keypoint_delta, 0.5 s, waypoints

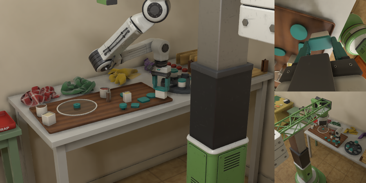R 109 732 1909, 0 100 0, 84 0 -55, 63. Base. Camera 810, -1 37 93, 100 3 0

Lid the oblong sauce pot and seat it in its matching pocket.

R539463690501499476501499526 B500500500
